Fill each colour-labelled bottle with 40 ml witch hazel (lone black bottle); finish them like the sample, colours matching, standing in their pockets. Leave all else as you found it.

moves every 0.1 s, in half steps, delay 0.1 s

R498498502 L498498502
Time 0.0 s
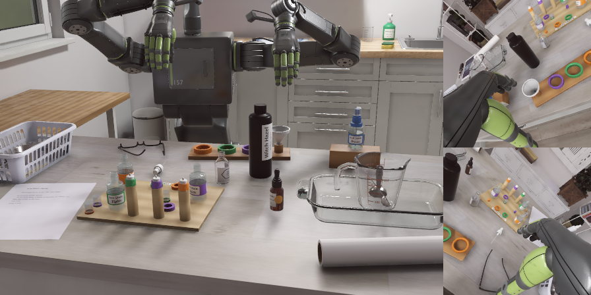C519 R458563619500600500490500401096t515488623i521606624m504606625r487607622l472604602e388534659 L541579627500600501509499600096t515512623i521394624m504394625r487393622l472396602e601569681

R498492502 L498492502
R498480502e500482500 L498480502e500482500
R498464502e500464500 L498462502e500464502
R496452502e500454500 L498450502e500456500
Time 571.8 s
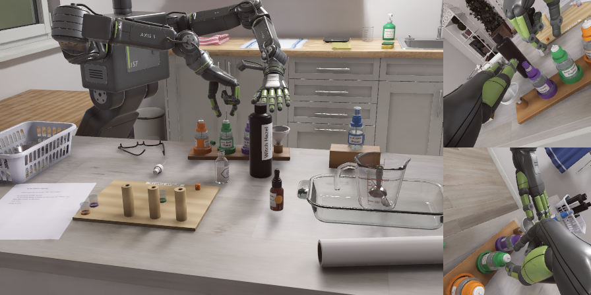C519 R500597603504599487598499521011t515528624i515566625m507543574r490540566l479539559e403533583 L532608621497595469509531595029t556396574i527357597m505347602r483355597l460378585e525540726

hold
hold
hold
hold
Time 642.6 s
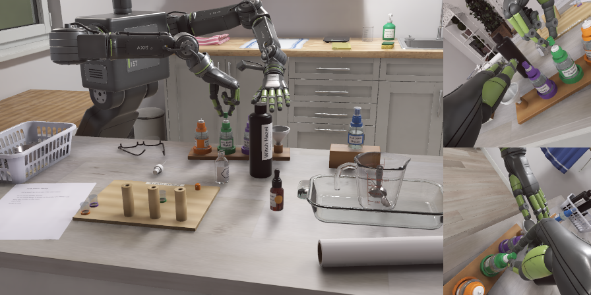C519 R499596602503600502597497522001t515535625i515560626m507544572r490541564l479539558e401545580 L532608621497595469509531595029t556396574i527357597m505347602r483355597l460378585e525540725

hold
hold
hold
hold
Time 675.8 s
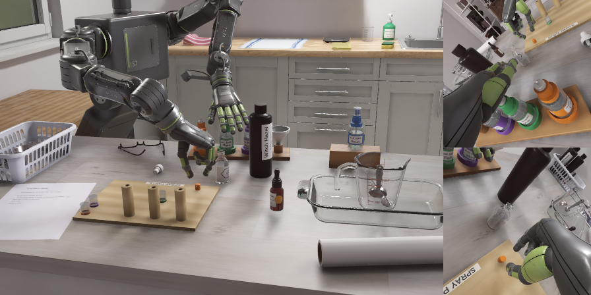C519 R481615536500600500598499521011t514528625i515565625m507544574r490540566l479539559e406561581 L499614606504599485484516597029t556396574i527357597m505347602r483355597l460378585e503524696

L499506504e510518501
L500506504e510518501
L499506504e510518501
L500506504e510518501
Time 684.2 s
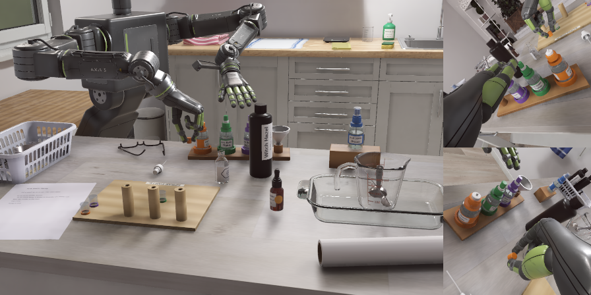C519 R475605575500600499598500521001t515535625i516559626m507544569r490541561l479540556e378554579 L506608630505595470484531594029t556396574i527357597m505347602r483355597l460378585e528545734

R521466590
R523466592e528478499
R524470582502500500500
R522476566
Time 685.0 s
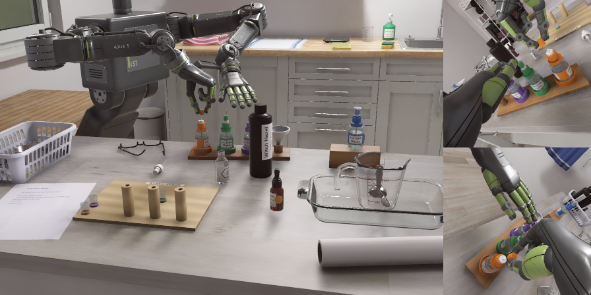C519 R483594603500600500598500521001t515535625i516559626m507544569r490541561l479540555e387548579 L506608630505595470484531594029t556396574i527357597m505347602r483355597l460378585e528544734

hold
R500498502
hold
hold
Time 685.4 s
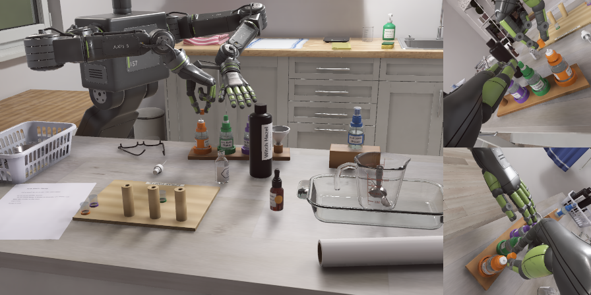C519 R483594603501600500598499521001t516535625i516559626m507544568r490541561l479540555e386548579 L506608630505595470484531594029t556396574i527357597m505347602r483355597l460378585e528544734

R500498502
hold
R500498502
hold
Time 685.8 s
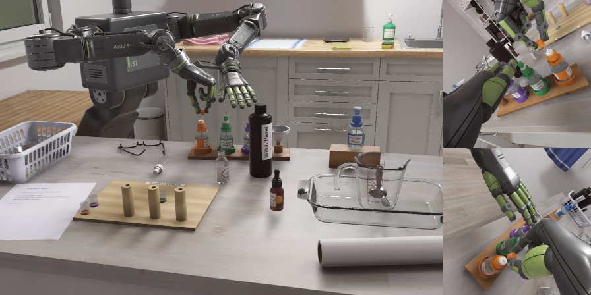C519 R483594603501600501598499521001t516535625i516559626m507544568r490541561l479540555e387548579 L506608630505595470484531594029t556396574i527357597m505347602r483355597l460378585e528544734

hold
hold
hold
hold
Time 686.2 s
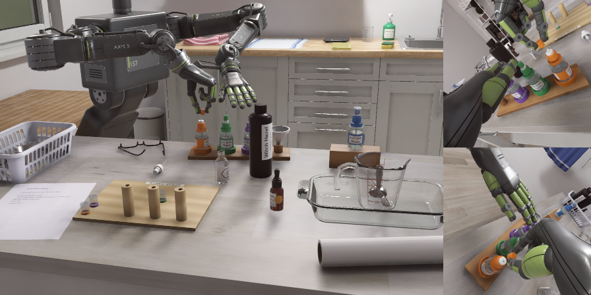C519 R483594603501600501598499521001t516535625i516559626m507544568r490541561l479540555e387548579 L506608630505595470484531594029t556396574i527357597m505347602r483355597l460378585e528544734

Rt500506498
Ri501495498
Rt499505498m500500501l500500501
Rt500504499r500500501
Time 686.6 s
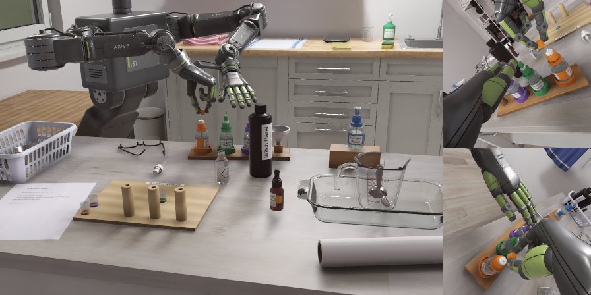C519 R483594603501600501598499521001t516535625i516559626m507544568r490541561l479540555e387548579 L506608630505595470484531594029t556396574i527357597m505347602r483355597l460378585e528544734

Ri500496499m500500502
Rr500499502l500500501
Ri500497499m500500502
Rl500499501
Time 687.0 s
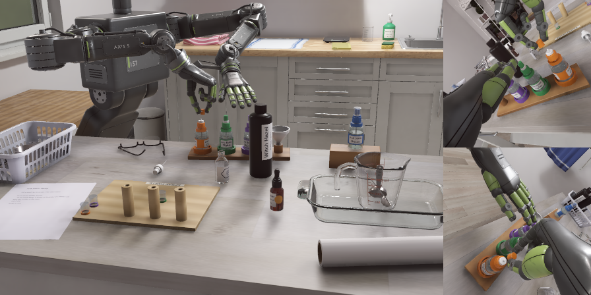C519 R483594603501600501598499521001t515535625i516559626m507544570r490541562l478540556e387548579 L506608630505595470484531594029t556396574i527357597m505347602r483355597l460378585e528544734

hold
Rt501503499l501500501
R498498502r500500501
Rt500503499m500500501
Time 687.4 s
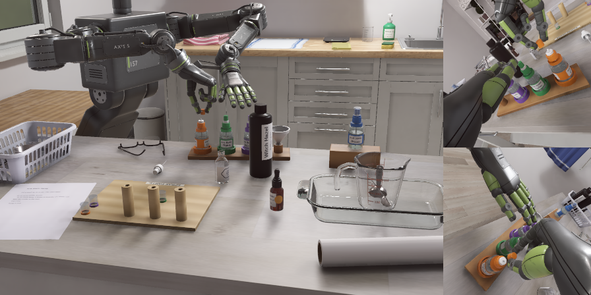C519 R483594603501600501598499521001t515535625i516559626m507544571r490540563l478539557e387548579 L506608630505595470484531594029t556396574i527357597m505347602r483355597l460378585e528544734

hold
hold
hold
hold
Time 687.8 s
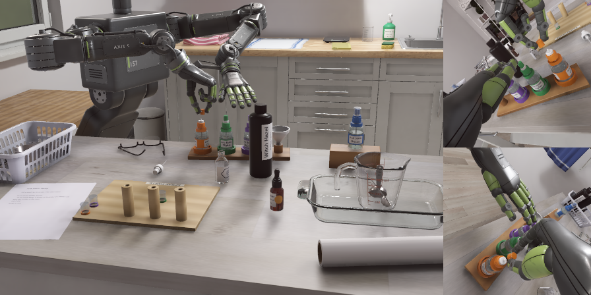C519 R483594603501600501598499522001t515535625i516559626m507544572r490540564l479540557e387548579 L506608630505595470484531594029t556396574i527357597m505347602r483355597l460378585e528544734

hold
hold
hold
hold
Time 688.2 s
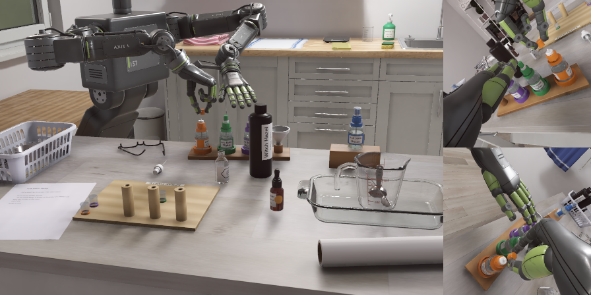C519 R483595603501600501598499521001t515535625i516559626m507544572r490540564l479540557e387548579 L506608630505595470484531594029t556396574i527357597m505347602r483355597l460378585e528544734

hold
hold
hold
hold
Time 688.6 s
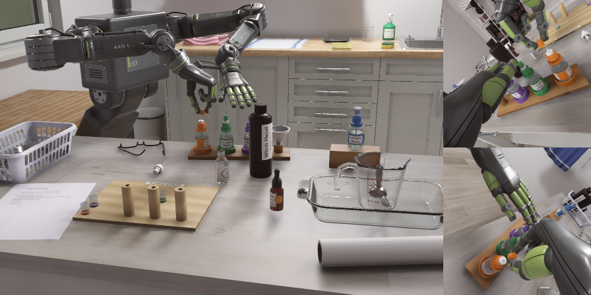C519 R483594603501600501598499521001t515535625i516559626m507544572r490540564l479540557e387548579 L506608630505595470484531594029t556396574i527357597m505347602r483355597l460378585e528544734

hold
hold
hold
hold
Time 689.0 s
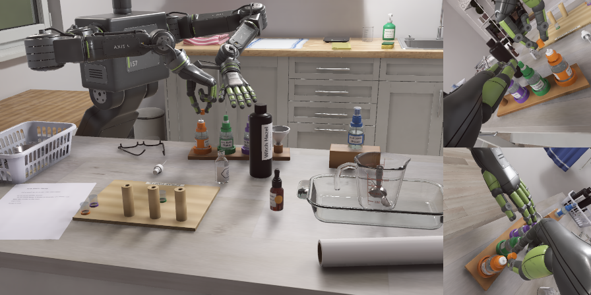C519 R483594603501600501598499521001t515535625i516559626m507544572r490540564l479540557e387548579 L506608630505595470484531594029t556396574i527357597m505347602r483355597l460378585e528544734

hold
hold
hold
hold
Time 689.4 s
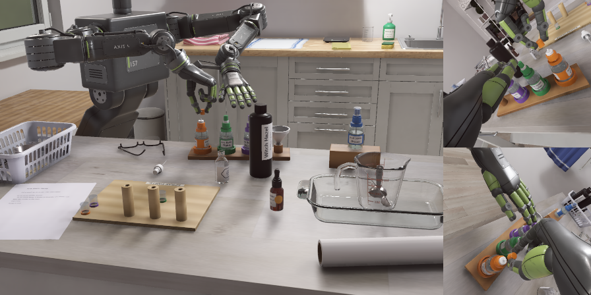C519 R483594603501600501598499521001t515535625i516559626m507544572r490540564l479540557e387548579 L506608630505595470484531594029t556396574i527357597m505347602r483355597l460378585e528544734

hold
hold
hold
hold
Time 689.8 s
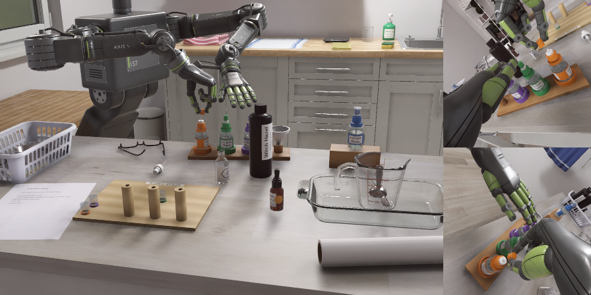C519 R483594603501600501598499521001t515535625i516559626m507544572r490540564l479540557e387548579 L506608630505595470484531594029t556396574i527357597m505347602r483355597l460378585e528544734

hold
hold
hold
hold
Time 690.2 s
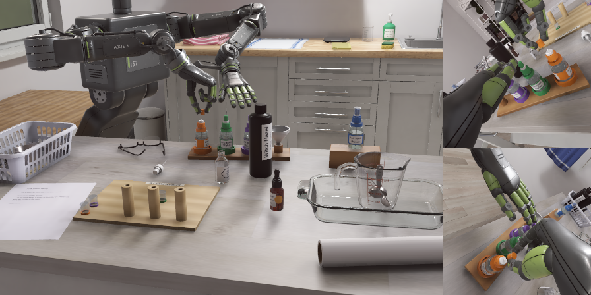C519 R483594603501600501598499521001t515535625i516559626m507544572r490540564l479540557e387548579 L506608630505595470484531594029t556396574i527357597m505347602r483355597l460378585e528544734

hold
hold
hold
hold
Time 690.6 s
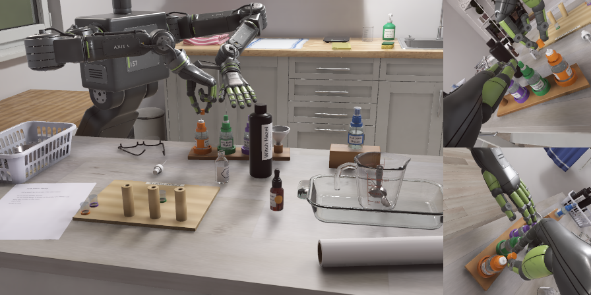C519 R483594603501600501598499521001t515535625i516559626m507544572r490540564l479540557e387548579 L506608630505595470484531594029t556396574i527357597m505347602r483355597l460378585e528544734

hold
hold
hold
hold
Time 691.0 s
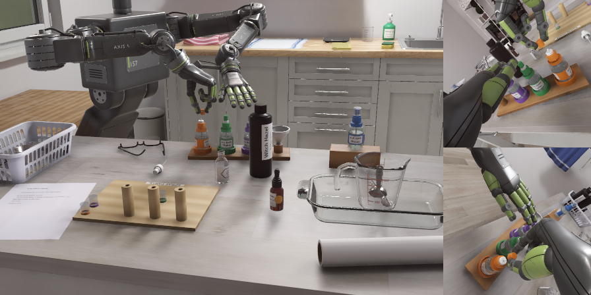C519 R483594603501600501598499521001t515535625i516559626m507544572r490540564l479540557e387548579 L506608630505595470484531594029t556396574i527357597m505347602r483355597l460378585e528544734

hold
hold
hold
hold
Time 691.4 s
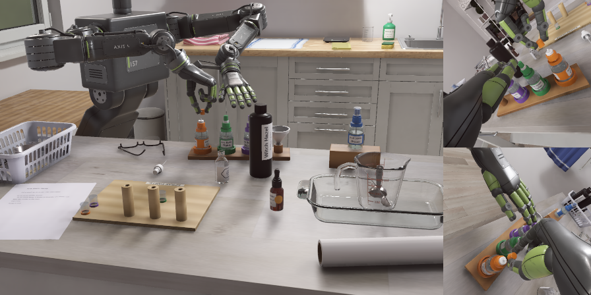C519 R483594603501600501598499521001t515535625i516559626m507544572r490540564l479540557e387548579 L506608630505595470484531594029t556396574i527357597m505347602r483355597l460378585e528544734

hold
hold
hold
hold
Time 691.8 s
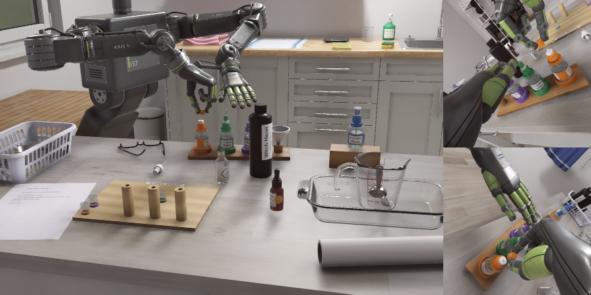C519 R483594603501600501598499521001t515535625i516559626m507544572r490540564l479540557e387548579 L506608630505595470484531594029t556396574i527357597m505347602r483355597l460378585e528544734

R497500504
R493504505
R493506505
R493504507
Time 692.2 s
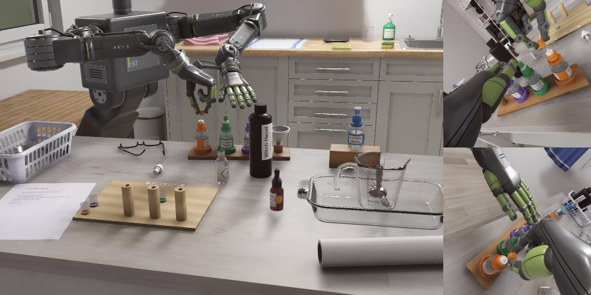C519 R483595603501600500598499521001t515535625i516559626m507544572r490540564l479540557e386549578 L506608630505595470484531594029t556396574i527357597m505347602r483355597l460378585e528544734

R495502507
hold
R500500502
R500502502
